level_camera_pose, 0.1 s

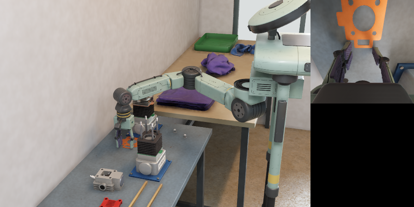R -171 965 1725, 0 100 0, 94 0 -35, 51. Base. Camera 992, -1 40 92, 100 3 0
R457741681500600500594500465051 B500500500

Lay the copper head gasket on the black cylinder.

R458742681501600500594499465051
